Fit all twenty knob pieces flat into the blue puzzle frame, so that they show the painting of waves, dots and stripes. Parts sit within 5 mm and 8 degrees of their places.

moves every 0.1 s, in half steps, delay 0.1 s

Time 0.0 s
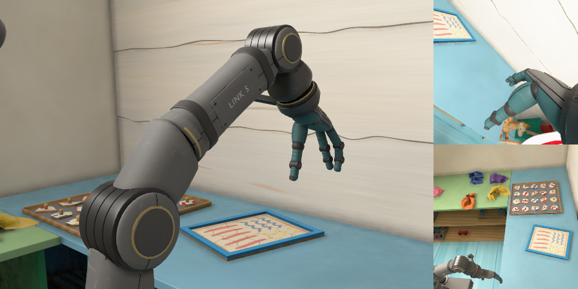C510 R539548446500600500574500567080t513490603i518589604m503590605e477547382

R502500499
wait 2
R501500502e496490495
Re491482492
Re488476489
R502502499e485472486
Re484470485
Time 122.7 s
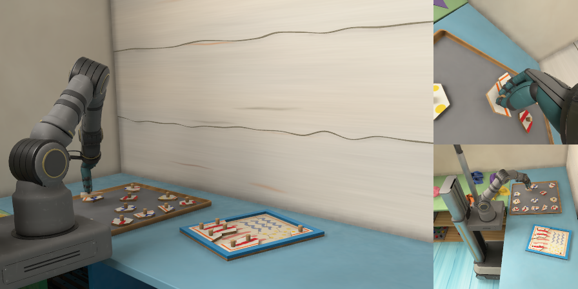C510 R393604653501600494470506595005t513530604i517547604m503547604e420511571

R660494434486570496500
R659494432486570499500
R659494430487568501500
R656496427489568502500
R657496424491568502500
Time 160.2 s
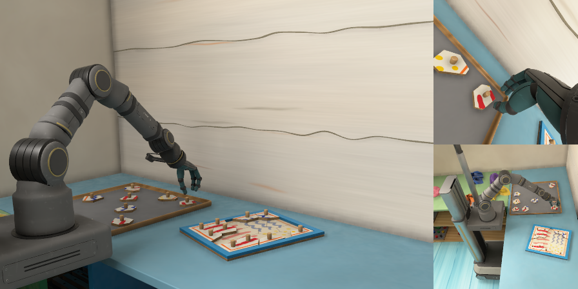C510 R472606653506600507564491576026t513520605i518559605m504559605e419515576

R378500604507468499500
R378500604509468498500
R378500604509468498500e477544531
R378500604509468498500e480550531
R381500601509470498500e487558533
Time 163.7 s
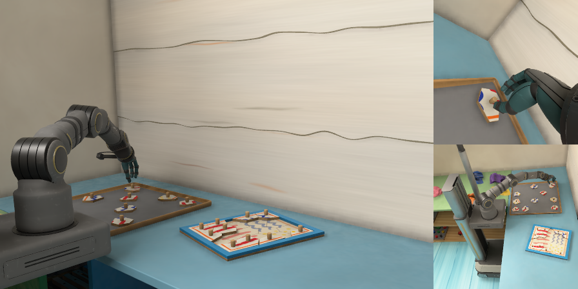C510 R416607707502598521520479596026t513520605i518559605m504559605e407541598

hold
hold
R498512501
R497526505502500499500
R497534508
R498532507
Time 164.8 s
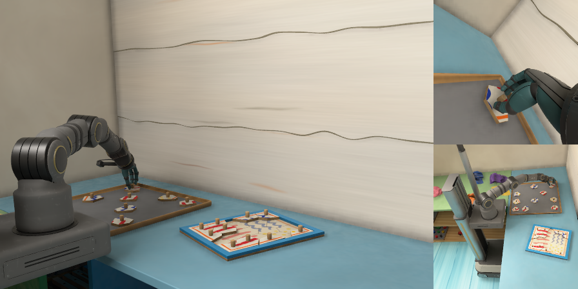C510 R416614709503598521520478596026t513520605i518559605m504559605e406548599

Rt501510500i500493501m500492501
hold
Rm500492500
Ri500493499m500494499
Rm500496499
Rm500497499
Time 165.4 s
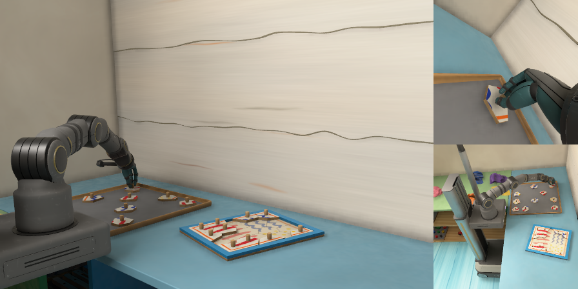C510 R416614709503598521520478596007t514529605i518549606m504550606e406548599

Rt499502500m500496499
Rt499503499m500494498
Rt498505499m500494497
Rm500493497
Rt498506498m500494497
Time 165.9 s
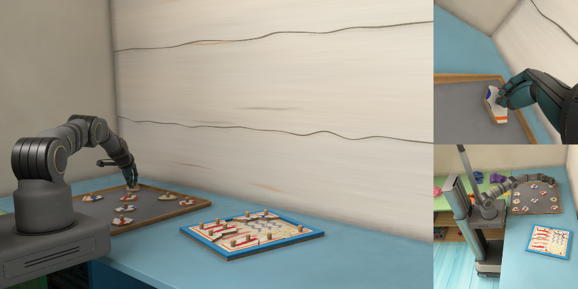C510 R416614709503598521520478596006t514530605i518548605m503548605e406548599

Rt498507498
hold
hold
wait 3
R502496499
R502488499
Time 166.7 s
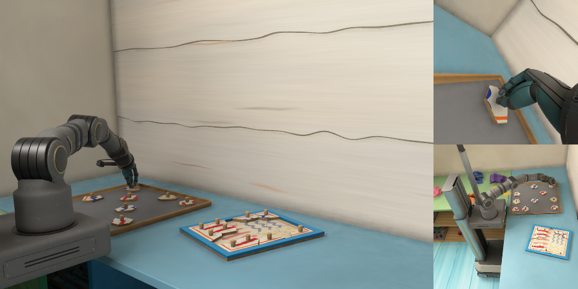C510 R416614709503598521520479596005t513530605i518548605m503548605e406548599

R502478499
R502464499
R502456499
R502454499
R502464499
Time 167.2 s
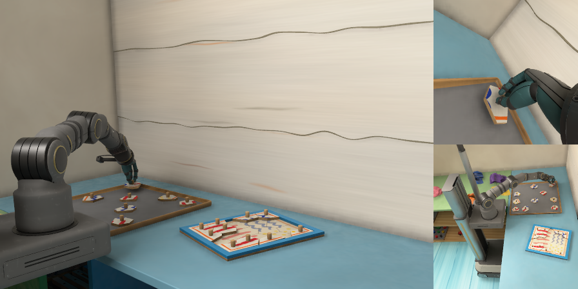C510 R416608709503598522520478595005t513530605i518548605m503548605e406544598

R502476499
hold
hold
hold
hold
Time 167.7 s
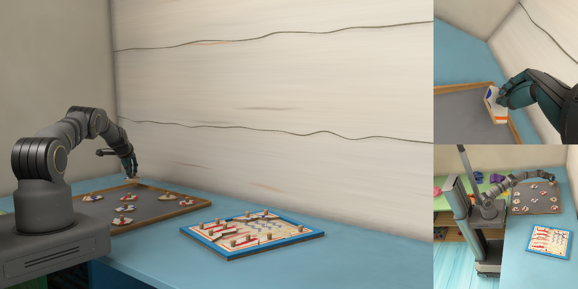C510 R416604709503598521520479596005t513530605i518548605m503548605e406542598

R503498492498504501500
R507498481498510501500
R519498452496524501500
R534498420494540502500
R550496390493556504500
R562496371495566504500
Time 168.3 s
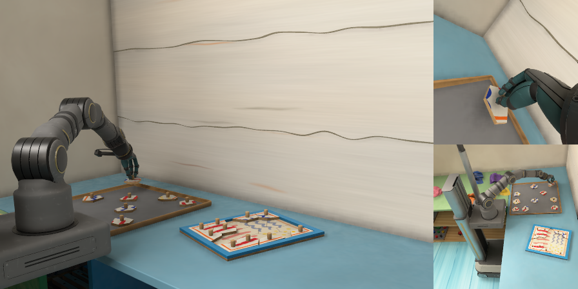C510 R419604700505598518535481592005t513530605i518548605m503548605e398529595

R569494360498574504500
R570494359501574502500
R565496365503572500500
R558500378502566499500
R548506400502554499500
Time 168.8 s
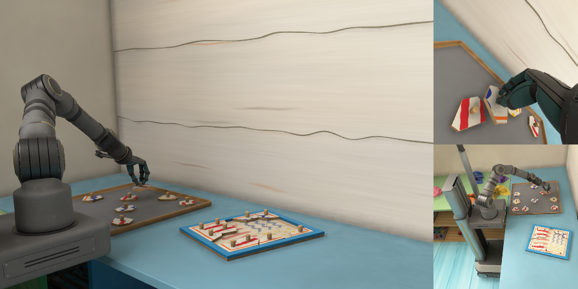C510 R432604671510598514576483563005t513530605i518548605m503548605e378520586

R535512424500540497500
R523512450500526497500
R513510473
R507514486499506498500
R503522495
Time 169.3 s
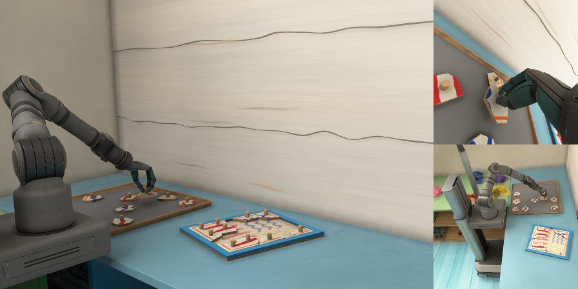C510 R437606659514598513588482544005t513530605i518548605m503548605e372522585

R502528499
R502530499
R502526499
R500522500
R500516500
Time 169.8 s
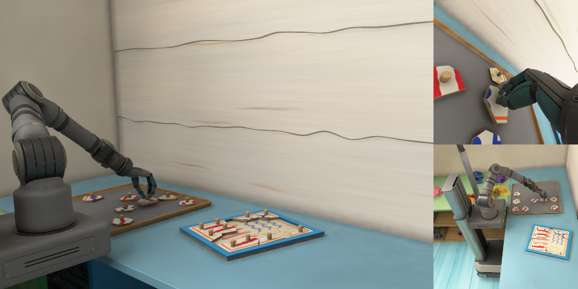C510 R438611658515598512588481543005t513530605i518548605m503548605e371526586

R500512500
hold
hold
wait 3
Rt497489499i500507500m500507499
Rt498490499
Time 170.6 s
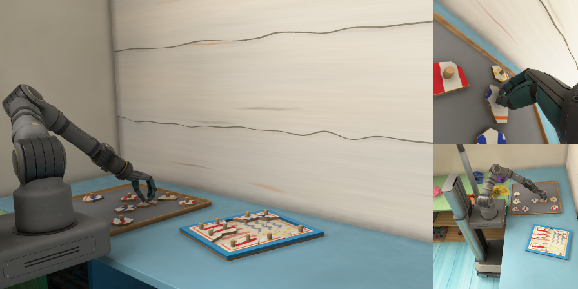C510 R437614658515598512588481543006t513530605i518549605m503549605e370527587

R503500500t499490499m501507499
Rt498488499i500508500m500508500
Rt498495500i500506500m500507501
Rt498498500m500505501
Rt499502501m500502501
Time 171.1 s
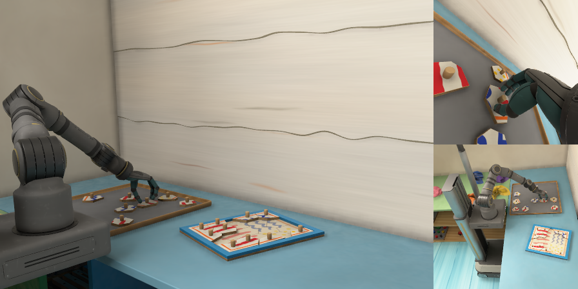C510 R437614658515598512588481543030t510517604i518559605m503559605e370527587

R502500499
hold
Rt501502500
Rt501503500
Rt502503500
Rt502502500
Rt503500499
Rt502498499
R502498499t501499500i500499500m500498500
R502486499
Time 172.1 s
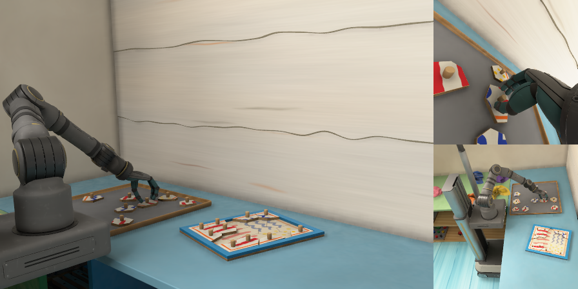C510 R437614658515598512588481543027t513520604i518560605m503560605e370527587

R502476499
R503470500500500503500
R503472500498496504500
R503478500495486510500
R504486499489474515500
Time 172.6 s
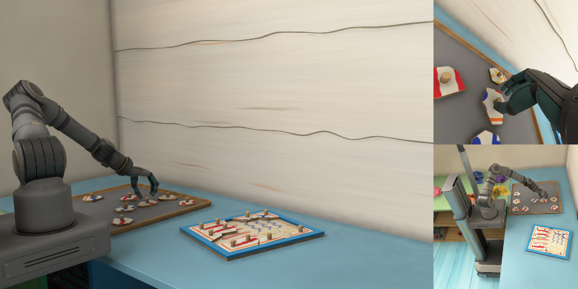C510 R437609658513598511588483544026t513520604i518559605m503559605e373522586

R506490498483460520500
R504492499479446524500
R504488502477438525500
R504484505477434523500
R504482505479434516500
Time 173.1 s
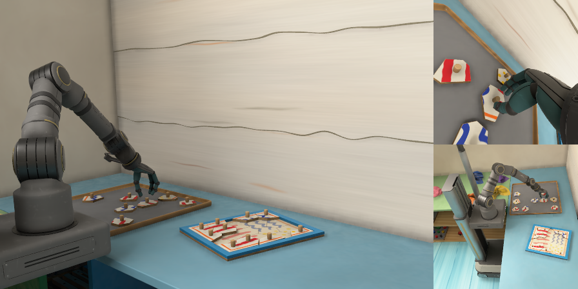C510 R437609657498600500573501569026t513520604i518559605m503559605e394512583

R503486503484434512500
R500492500490434506500
R500498497497434503500
R500502497504436499500
R500506494513436497500
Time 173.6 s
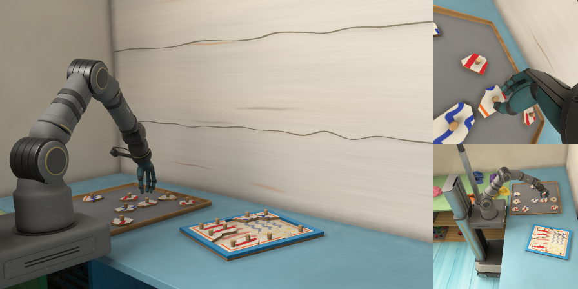C510 R437607657495599486528515595026t513520604i518559605m503559605e422511575

R500508494519440497500
R500508494521446500500
R500506497518456500500
R500504497514466501500
R502502499508478501500
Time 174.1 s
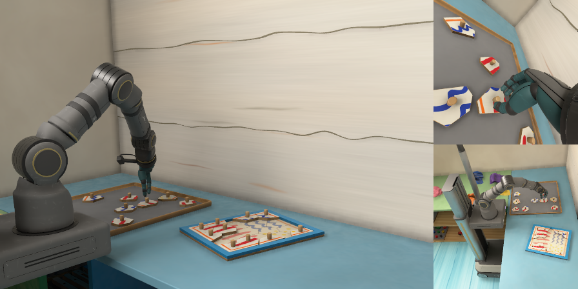C510 R437609657500600497489503599026t513520604i518559605m503559605e438517568

R502500499504488502500
hold
hold
hold
hold
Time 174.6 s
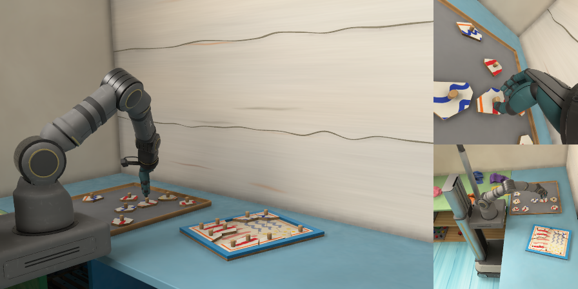C510 R437609657500600500481500598026t513520604i518559605m503559605e441519566

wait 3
R500510500
R500520500
R501526502
R501524502
R502518499
hold
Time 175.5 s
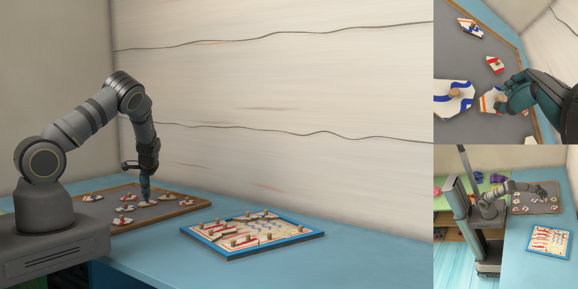C510 R437613657500600500481500598026t513520604i518559605m503559605e442521568

hold
hold
hold
Rt501511501i500493501m500493501
hold
Rt501509500m500492500
